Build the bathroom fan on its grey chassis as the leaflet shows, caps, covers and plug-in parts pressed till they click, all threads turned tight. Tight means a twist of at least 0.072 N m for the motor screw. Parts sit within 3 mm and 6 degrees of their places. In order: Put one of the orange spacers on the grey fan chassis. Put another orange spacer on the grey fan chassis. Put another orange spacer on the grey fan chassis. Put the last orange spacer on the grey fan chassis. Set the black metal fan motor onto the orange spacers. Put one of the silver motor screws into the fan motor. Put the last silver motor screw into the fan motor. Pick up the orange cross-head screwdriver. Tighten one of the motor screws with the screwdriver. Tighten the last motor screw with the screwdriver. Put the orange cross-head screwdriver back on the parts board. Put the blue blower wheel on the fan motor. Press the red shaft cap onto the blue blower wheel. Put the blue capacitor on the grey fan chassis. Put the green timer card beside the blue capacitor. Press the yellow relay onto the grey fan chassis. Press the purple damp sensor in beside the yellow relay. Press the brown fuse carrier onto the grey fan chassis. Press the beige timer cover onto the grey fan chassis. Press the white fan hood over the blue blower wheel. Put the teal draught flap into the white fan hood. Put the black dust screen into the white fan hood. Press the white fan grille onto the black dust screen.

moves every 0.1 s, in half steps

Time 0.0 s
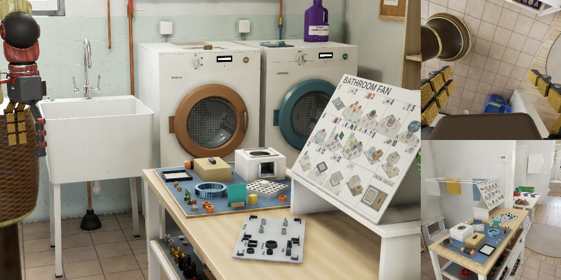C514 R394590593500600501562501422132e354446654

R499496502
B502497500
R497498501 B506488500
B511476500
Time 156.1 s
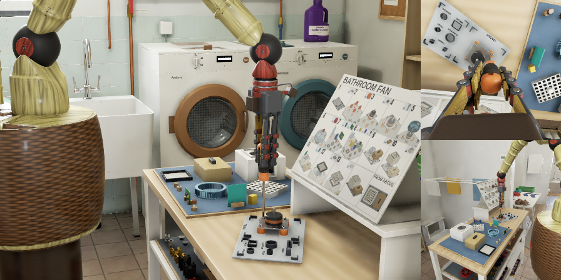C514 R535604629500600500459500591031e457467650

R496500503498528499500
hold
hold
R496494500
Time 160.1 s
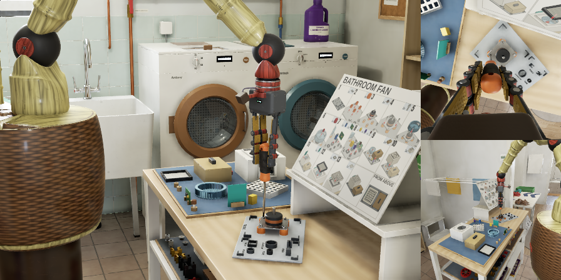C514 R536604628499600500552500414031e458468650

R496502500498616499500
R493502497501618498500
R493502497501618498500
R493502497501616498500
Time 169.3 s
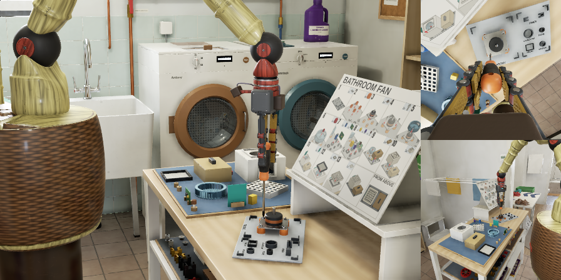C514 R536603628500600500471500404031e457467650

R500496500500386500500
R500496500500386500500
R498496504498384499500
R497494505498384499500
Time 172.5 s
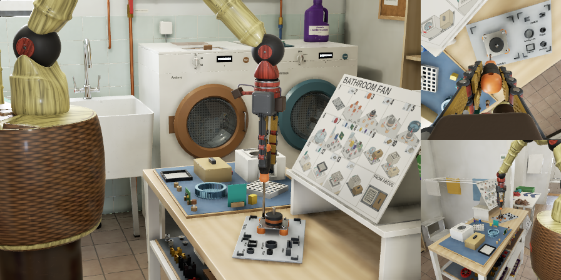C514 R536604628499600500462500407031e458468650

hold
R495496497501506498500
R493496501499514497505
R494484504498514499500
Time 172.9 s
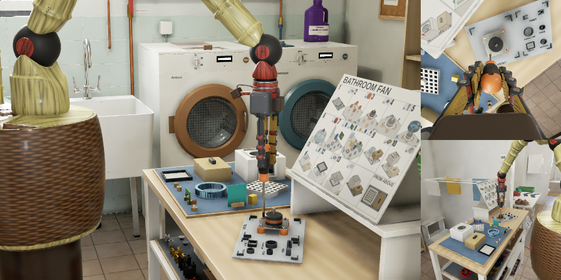C514 R535604628501600500456501410031e457468649

R496466505
R494448513502500501500
R492438536500496500500
R485440564497490496500
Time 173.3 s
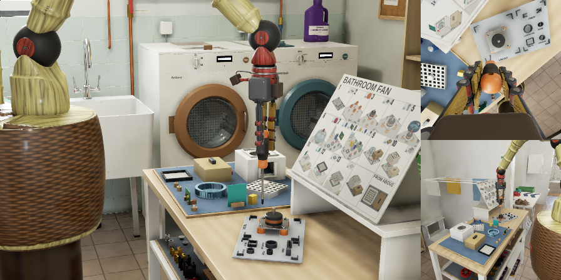C514 R535594633501600500457500410031e453462652

R479450587496486494500
R476466602497484492500
R475476605498482490500
R474486607498480490500
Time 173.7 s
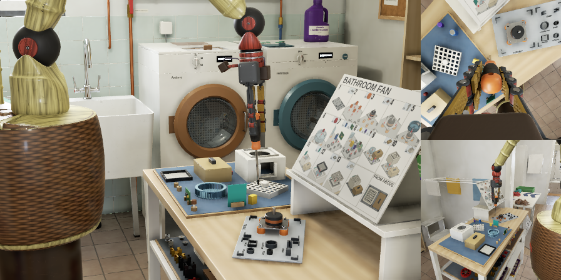C514 R530588654508600497468500405031e445454663

R475488608500480491500
R475488610500482491500
R476488611500482491500
R475488614498480490500
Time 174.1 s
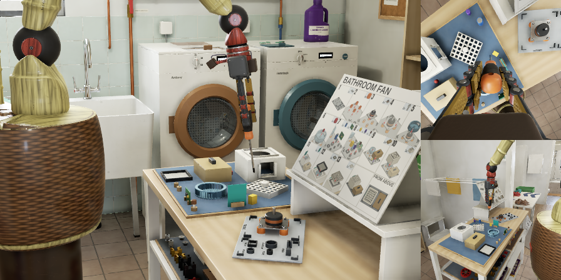C514 R526587677515599497482500402031e437449673

R476488612500480491500
R474490612501480489500
R476488612501482489500
R474488612501482489500
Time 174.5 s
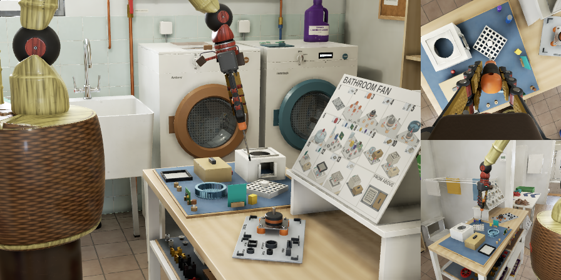C514 R521585700523597498495499400031e431447682

R476488611502480490500
R475490610502480490500
R475490610502480490500
R476488611502480490500
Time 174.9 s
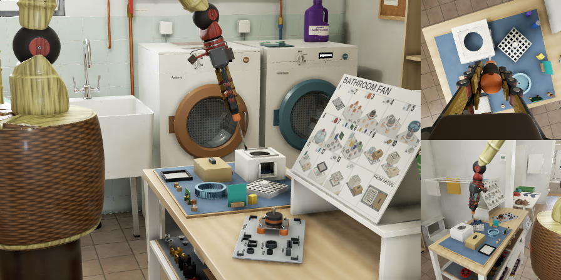C514 R517584723530595502509499400031e426446690

R476488612502480490500
R477490609504482491500
R476492606504482491500
R477498595504482491500
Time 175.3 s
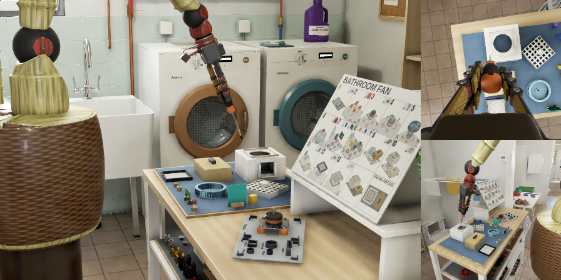C514 R513582746536593507522499403031e423447698

R479510585504484491500
R484526572503486493500
R487542560503490495500
R493560548504492497500
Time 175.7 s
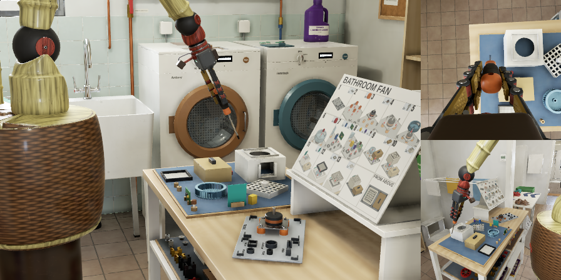C514 R509589762540591512531499405031e423452705

R492580536504494497500
R494588522504496497500
R496586509
R500566500
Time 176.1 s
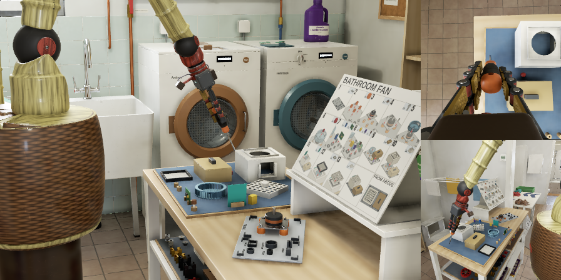C514 R509607767540591514533500406031e428463712

R500546496500500500507
R494526493
R488514492499500502500
R481508489499500506500
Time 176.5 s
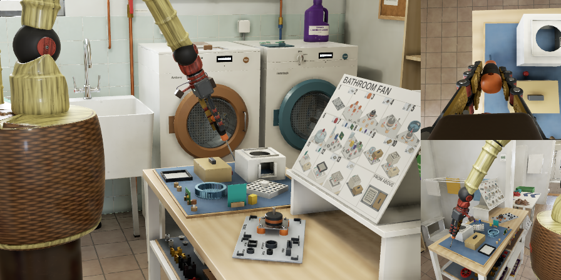C514 R508612766540591514533499406031e429469713

R472518485497500512500
R467526482495500515500
R464532483492500516500
R465536481494500517500
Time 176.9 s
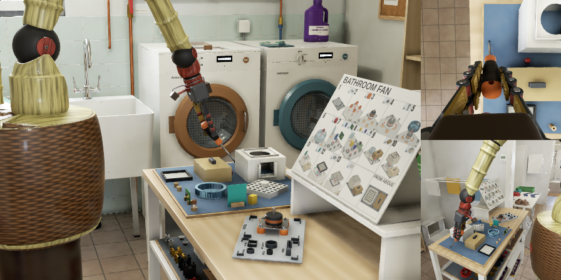C514 R500618764530595511534500406031e432467716

R464540483494500517500
R469542485493502519500
R469544485493502519500
R471546486494500517500
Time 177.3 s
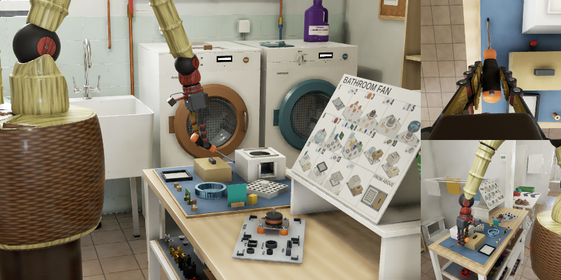C514 R494627761518598506533500406031e438469721

R473546487495500515500
R481544489495500515500
R486542491495500515500
R490538493496500514500
